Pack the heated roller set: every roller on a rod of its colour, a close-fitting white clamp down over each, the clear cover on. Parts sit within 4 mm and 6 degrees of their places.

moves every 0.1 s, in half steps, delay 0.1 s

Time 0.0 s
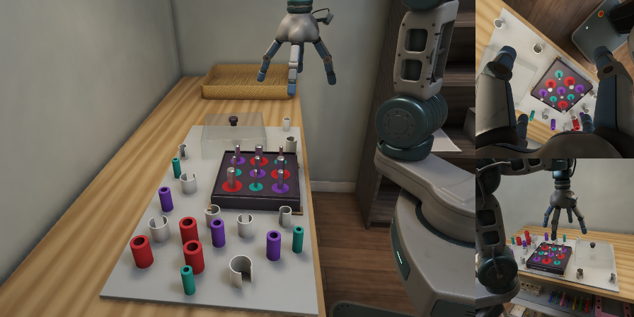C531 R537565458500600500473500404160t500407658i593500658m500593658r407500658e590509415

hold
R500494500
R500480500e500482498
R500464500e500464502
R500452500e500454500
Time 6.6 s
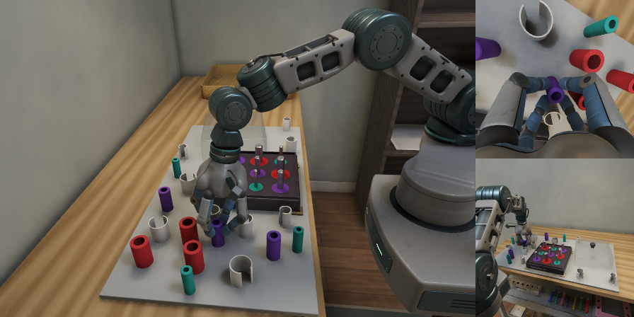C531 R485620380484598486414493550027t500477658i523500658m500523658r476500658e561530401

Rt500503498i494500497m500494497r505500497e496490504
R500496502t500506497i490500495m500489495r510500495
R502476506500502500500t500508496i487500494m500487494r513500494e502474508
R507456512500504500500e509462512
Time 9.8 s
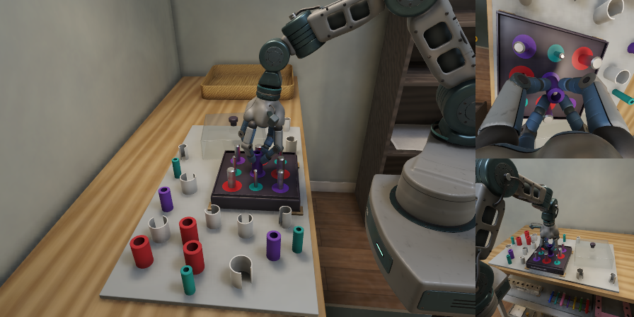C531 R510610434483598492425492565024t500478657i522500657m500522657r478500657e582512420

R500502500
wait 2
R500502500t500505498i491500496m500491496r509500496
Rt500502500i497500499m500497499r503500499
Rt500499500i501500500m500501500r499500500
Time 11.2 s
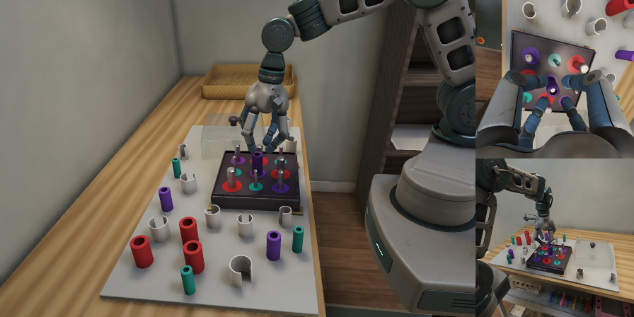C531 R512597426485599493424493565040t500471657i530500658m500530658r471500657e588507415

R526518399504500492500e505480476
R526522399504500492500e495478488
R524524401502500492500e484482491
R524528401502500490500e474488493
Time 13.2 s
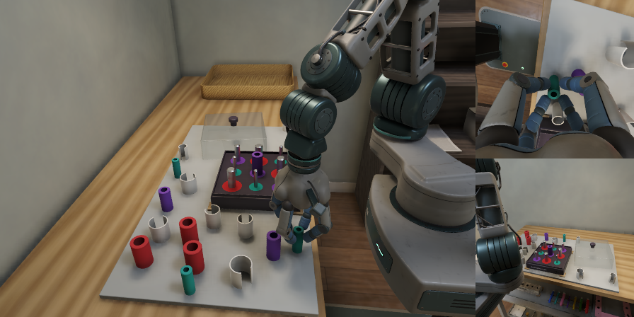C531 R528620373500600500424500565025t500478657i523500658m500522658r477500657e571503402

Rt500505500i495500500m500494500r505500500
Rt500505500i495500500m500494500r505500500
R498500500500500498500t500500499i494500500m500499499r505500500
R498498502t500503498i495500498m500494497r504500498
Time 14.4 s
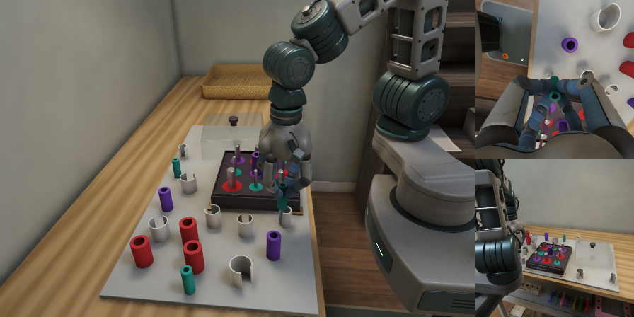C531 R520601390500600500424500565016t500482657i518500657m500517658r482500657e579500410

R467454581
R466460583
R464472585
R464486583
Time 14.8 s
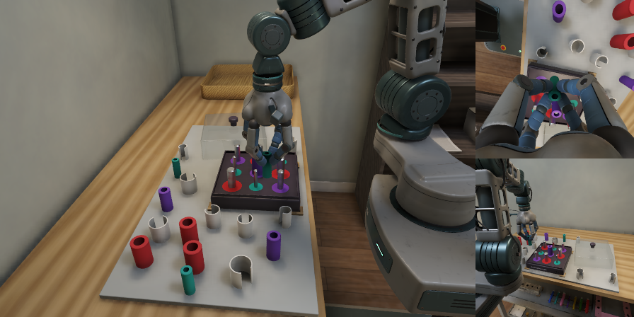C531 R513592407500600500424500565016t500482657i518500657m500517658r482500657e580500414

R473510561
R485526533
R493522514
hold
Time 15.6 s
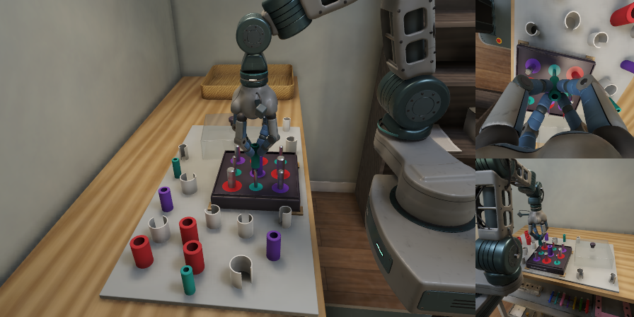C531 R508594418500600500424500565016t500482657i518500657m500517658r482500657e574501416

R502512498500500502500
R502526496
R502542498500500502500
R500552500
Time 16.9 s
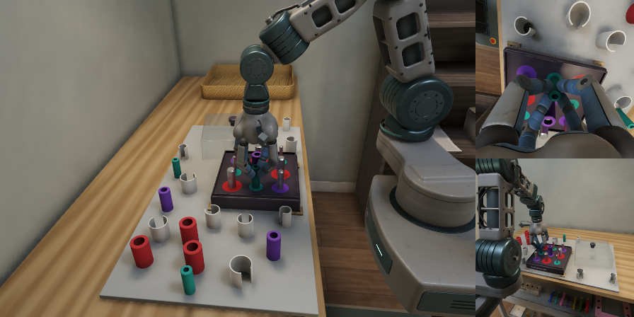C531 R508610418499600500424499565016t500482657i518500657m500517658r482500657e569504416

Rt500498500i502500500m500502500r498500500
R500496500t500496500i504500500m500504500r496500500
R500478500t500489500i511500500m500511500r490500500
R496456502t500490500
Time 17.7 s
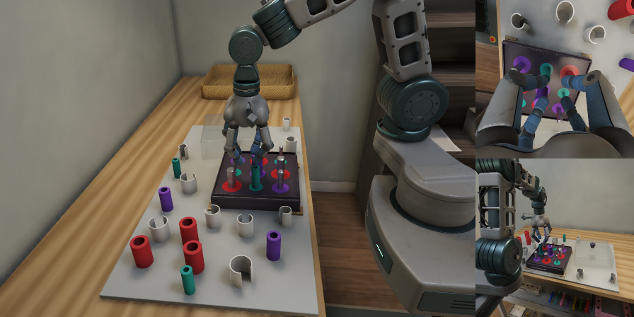C531 R501600421499600500424499565039t500471657i529500658m500529658r471500658e569503417

R412508548
R412514548
R412518546502500500500e417546520
R412520546
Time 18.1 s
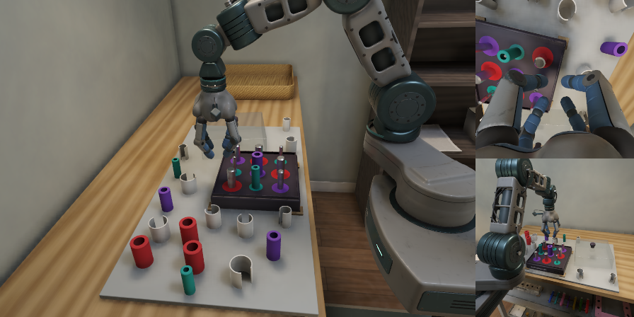C531 R482601431500600500424500565039t500471657i529500658m500529657r471500658e552509420

R414522548
R412526546
R412530546
R418532545500500500500
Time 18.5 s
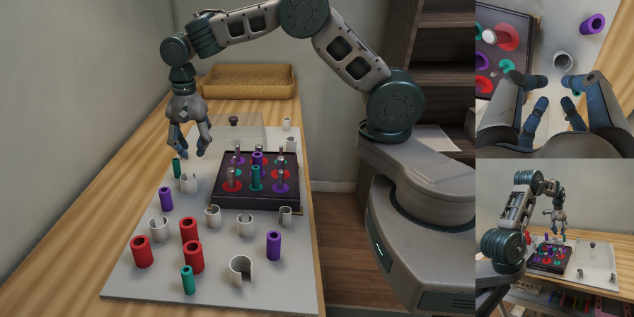C531 R464606441500600500424500565039t500471657i529500658m500529657r471500658e534520424

R436532535
R455528522
R478516511
hold
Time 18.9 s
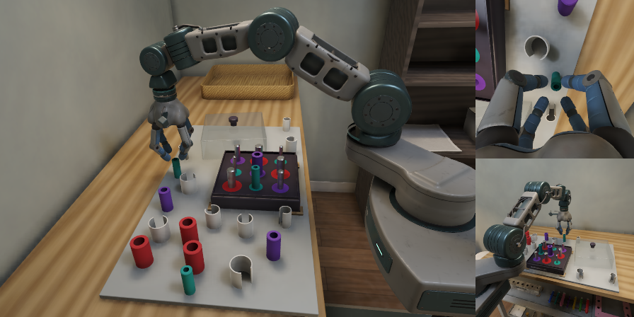C531 R452612447501600499424501565039t500471657i529500658m500529657r471500658e519531427

hold
hold
R500516498t500505500i495500500m500496500r505500500
R500530498
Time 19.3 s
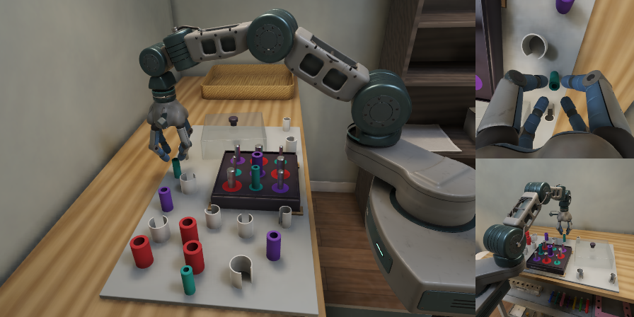C531 R451613447500600500424500565039t500471657i529500658m500529657r471500658e519532427

R500536500t500505500i495500500m500496500r505500500
R500530500t500505500i495500500m500496500r505500500
R500518500t500505500i495500500m500496500r505500500
Rt500505500i495500500m500496500r505500500
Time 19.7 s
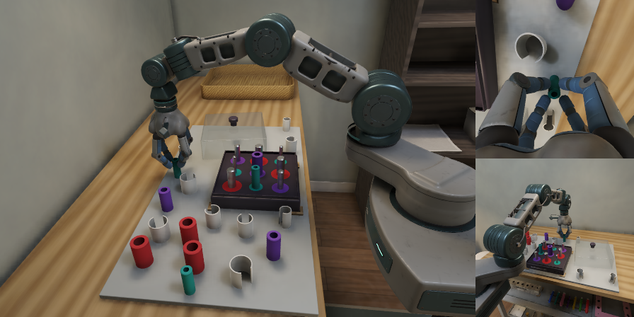C531 R451619447500600500424500565027t500478658i522500658m500524657r477500658e518534427

Rt500505500i495500500m500496500r505500500
R500500500t500505500i495500500m500496500r505500500
Rt500501500i499500500m500496501r501500500
R502496500t500502499i496500498m500498499r504500498
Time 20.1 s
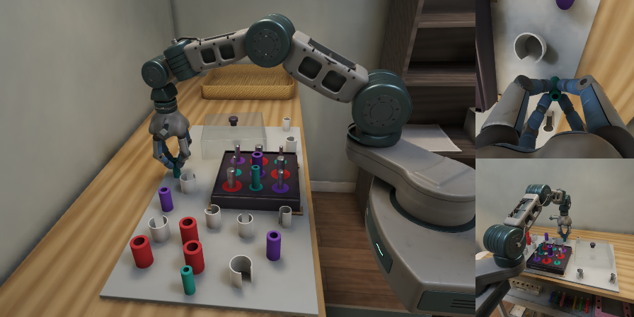C531 R451620447500600500424500565019t500483658i519500658m500520658r481500658e518535427

R510478496t500505497i491500495m500493496r509500495e516492501
R522456493t500509495i487500493m500489493r513500493
R547436488i487500494m500488494r513500494
R565426481m500489495
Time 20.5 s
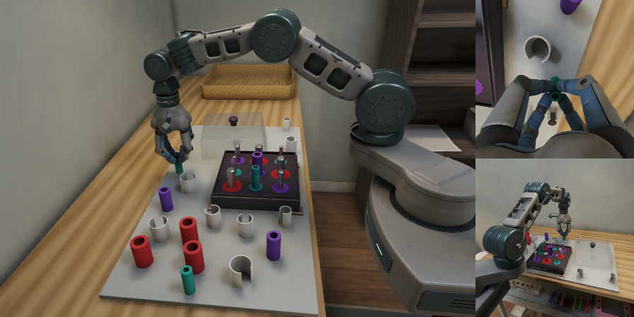C531 R454614446500600500424500565017t500484657i517500657m500519657r482500657e521532427

R579424477500500500500
R585430476
R589438474t500507497
R591444474
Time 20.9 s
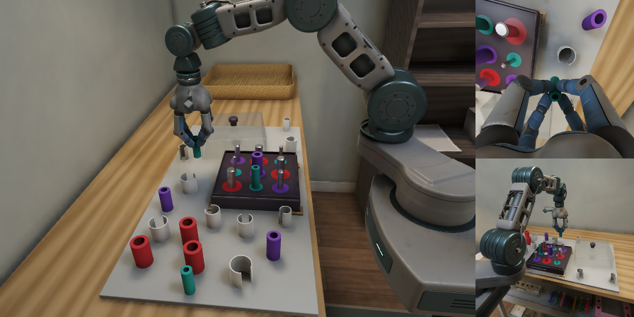C531 R471599442499600500424499565017t500484657i517500657m500519657r482500657e537518425

R597454472
R597470472
R573500479
R543524488
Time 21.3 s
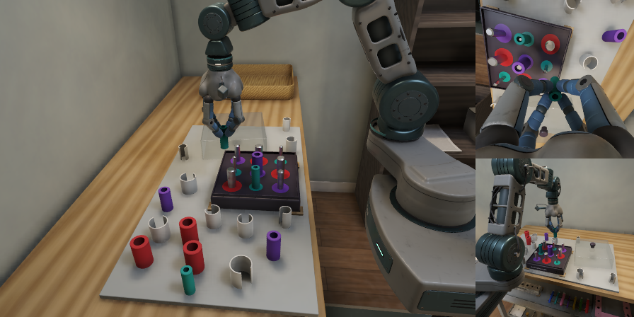C531 R491590437499600501424499565017t500483657i517500658m500519657r482500657e557507422

R516526495
R506510498
hold
R500500500
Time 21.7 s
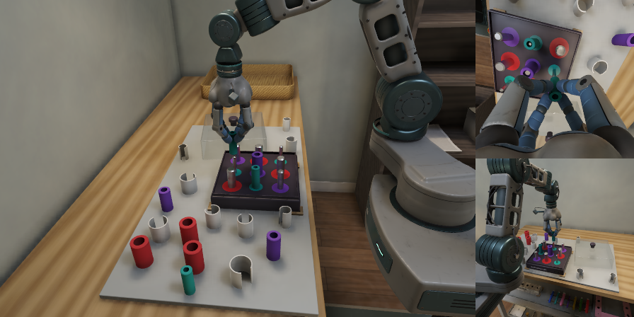C531 R494594436500600500424500565017t500483657i517500658m500519657r482500657e561506421

hold
R500506498
R502518498498500500500
R502534498
R502548500e490518508
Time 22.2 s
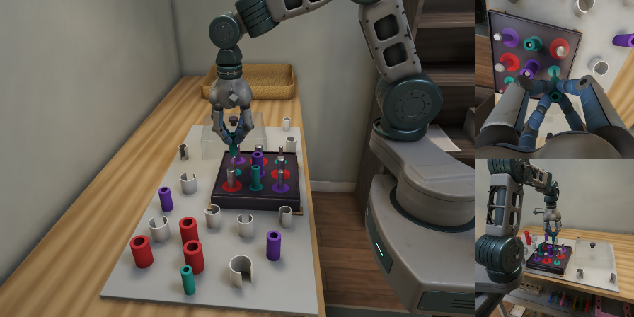C531 R494596435500600500424500565017t500483657i517500658m500519657r482500657e561506422

R500554498
R500548500
R500536500
R500522500
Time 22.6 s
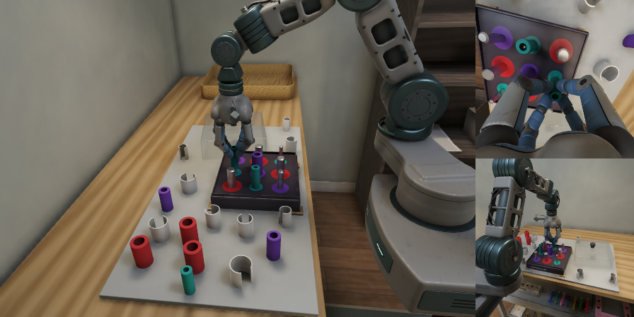C531 R495606435500600499424501565017t500483657i517500658m500519657r482500657e558509423

R500512500
hold
hold
hold
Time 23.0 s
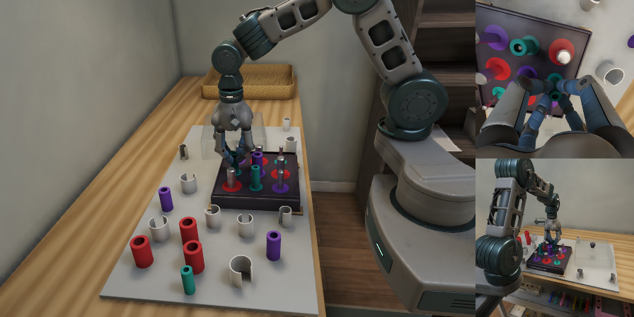C531 R495610435500600499424501565017t500483657i517500658m500519657r482500657e557510423

R500500500t500504498i493500497m500495497r506500497
R500502500t500500499i499500500m500499500r500500499
Rt500498500i502500500m500502500r498500500
R500496500t500496500i504500500m500504500r496500500
R500476500t500489500i511500499m500511500r490500500
R498456494i511500499
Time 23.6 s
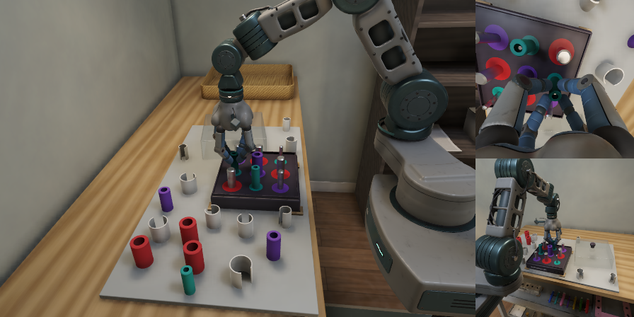C531 R495609435500600499424501565023t500480657i520500658m500522657r479500658e557510423

R491448468i507500500m500505500
R483452439500502500500r498500500
R476470415500504500500
R472488403500506500500
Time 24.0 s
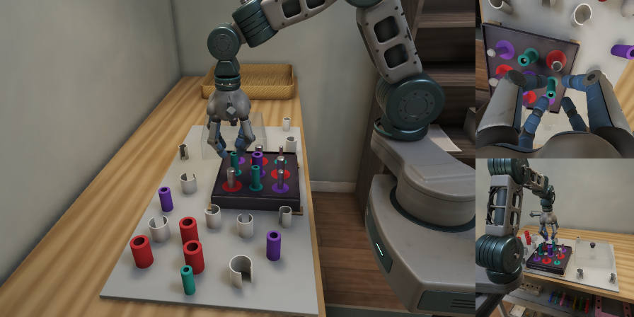C531 R492599427500600499425500566039t500471657i529500658m500529657r471500658e559507420

R470498399
R470502399500504500500
R472506399500504500500
R472508399500504500500e464510462
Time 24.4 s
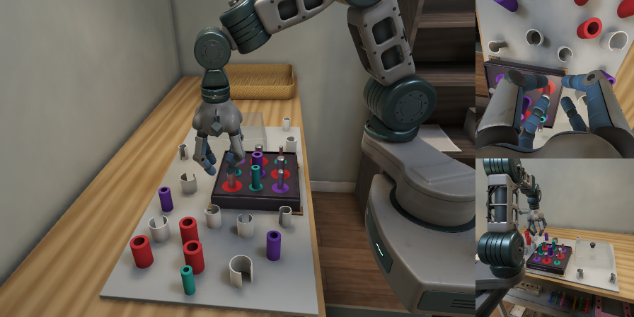C531 R487599405500600500427500568039t500471657i529500658m500529657r471500657e555506412

R470512399500504500500e466518462
R472512401500504500500e460516458
R472514401500504500500e458516456
R470516401498504500500e456518456
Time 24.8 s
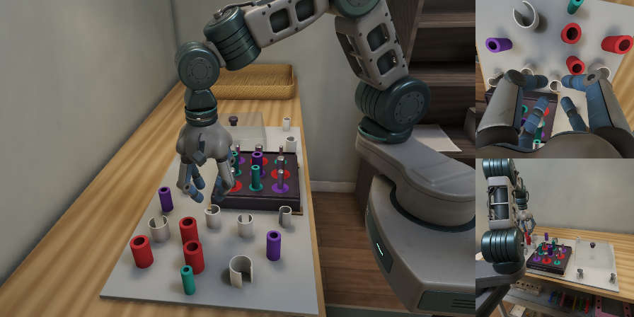C531 R481601384500600500429500570039t500471657i529500658m500529657r471500657e547509404

R472520401498504500500
R472522403500504502500
R472526403500504502500
R474530407500504500500
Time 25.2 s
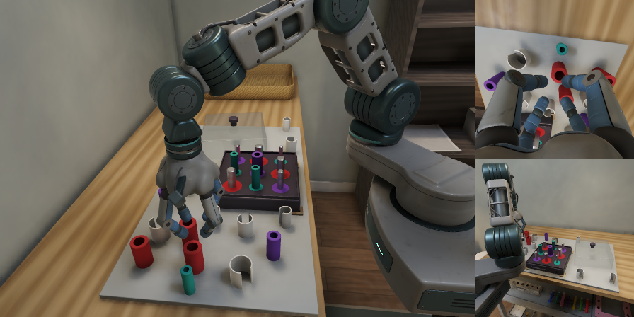C531 R475605363500600500431500573039t500471657i529500658m500529657r471500657e537513393

R481534429
R486534455500502502500
R495520480498502502500
hold
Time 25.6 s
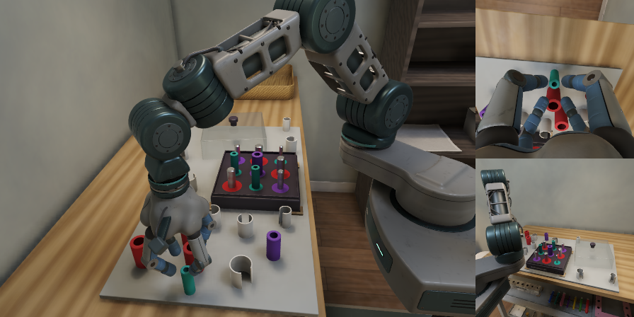C531 R472612349500600501433500574039t500471657i529500658m500529657r471500657e529518383

hold
hold
hold
R500516502t500504501i495500500m500496501r505500500
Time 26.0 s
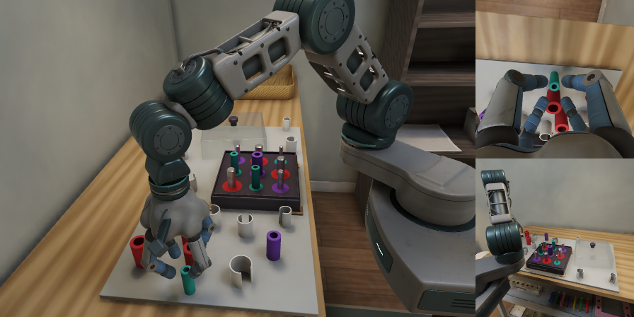C531 R472612349500600500433500574039t500471657i529500658m500529657r471500657e529518383

R500532500
R500536500t500505500i494500500m500496500r505500500
R500530500t500506500i494500500m500494500r505500500
R500518500t500506500i494500500m500494500r505500500
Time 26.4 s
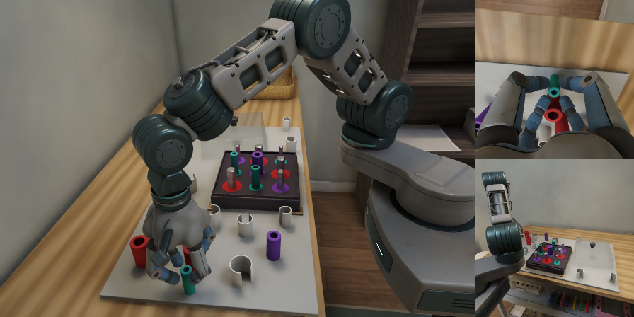C531 R472618349500600500433500574031t500476658i524500658m500525658r476500658e528520382

Rt500505500i494500500m500495500r505500500
Rt500506500i494500500m500494500r505500500
Rt500506500i494500500m500494500r505500500
Rt500502499i497500499m500497499r503500499
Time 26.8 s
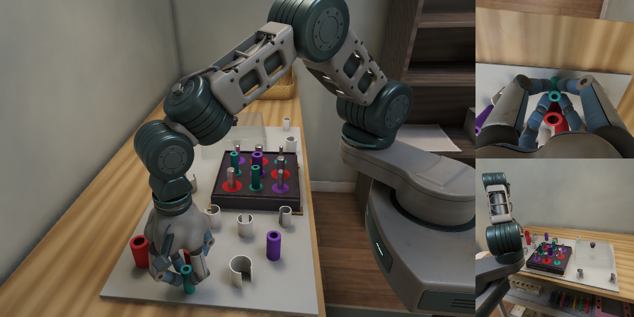C531 R472620349500600500433500574019t500482658i519500658m500520658r480500658e527521382

R500496500t500504497i492500496m500493496r507500496
R500476500t500507495i488500493m500488493r512500493
R500448502t500508495i487500492m500487493r513500493
R504422508t500508496i487500493
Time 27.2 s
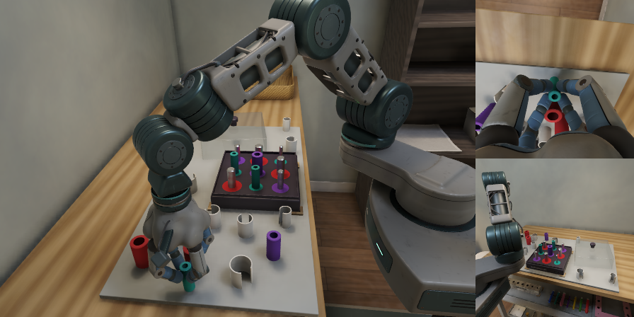C531 R472616349500600500433500574017t500482657i517500658m500518658r482500657e528520382

R511410518
R528426547e548466540
R545450576500502500500e562470555
R556468592e568472559
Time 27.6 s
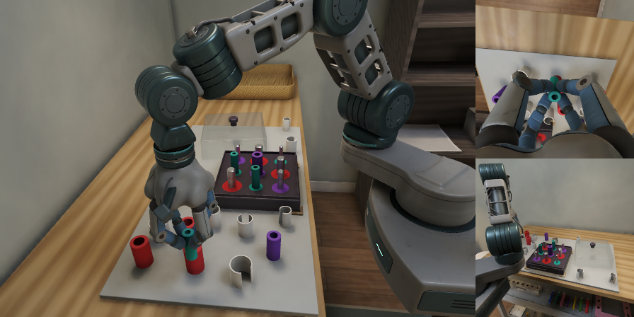C531 R476601356500600500433500574017t500483657i517500657m500518657r482500657e535513388

R558474595500502498500
R556480594502502498500
R556482596502504498500
R556484596
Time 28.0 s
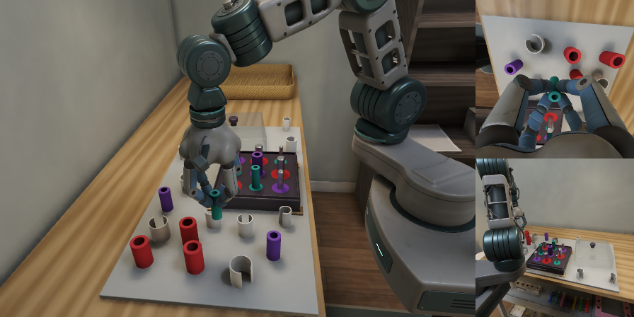C531 R487595376499600500434500575017t500483657i517500657m500518657r482500657e549507400

R556486596
R556488596500502500500
R558490597
R558490597500504498500
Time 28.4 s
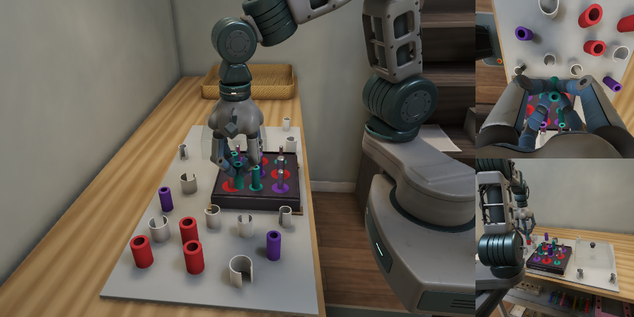C531 R499592397499600500436500577016t500483657i517500657m500518657r482500657e564502410

R556492594
R556494594
R556494596502502500500
R556496596
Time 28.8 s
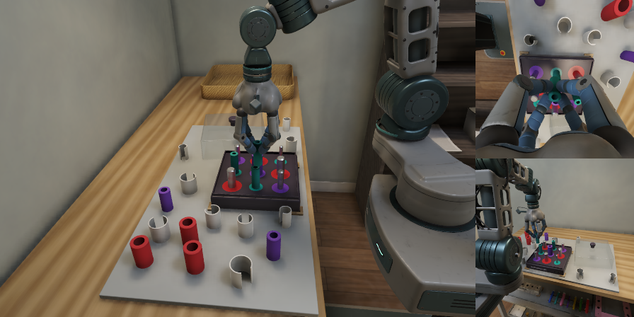C531 R511591418500600499437500577016t500483657i517500657m500518657r482500657e577500415

R556500596
R556504596500502498500
R554508592500504498500
R543516572
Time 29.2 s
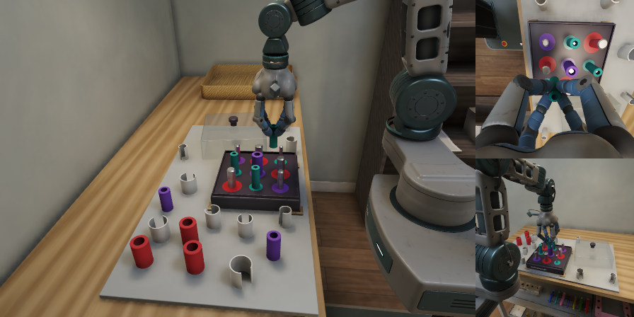C531 R522591438500600499438500578016t500483657i517500657m500518657r482500657e586500418

R530522547502502500500
R515516523
hold
hold
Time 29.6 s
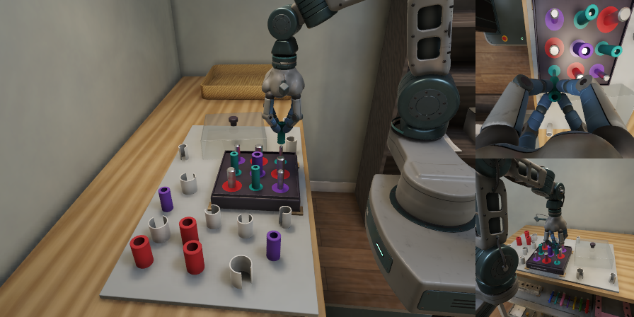C531 R528594447500600500439500579016t500483657i517500657m500518657r482500657e588500420

hold
hold
R500512498
R500528496502500500500e496506504
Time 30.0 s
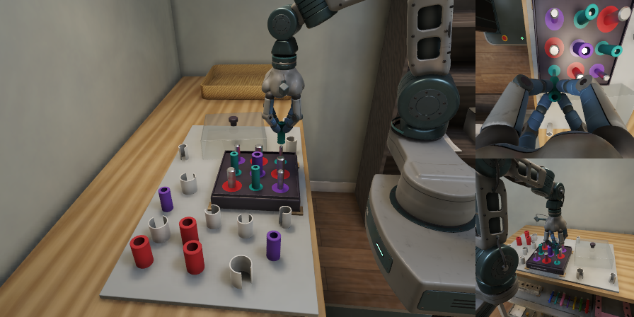C531 R528594447500600500439500579016t500483657i517500657m500518657r482500657e588500420

R500544498e490510508
R500552500
R498550500
R500544500t500507497
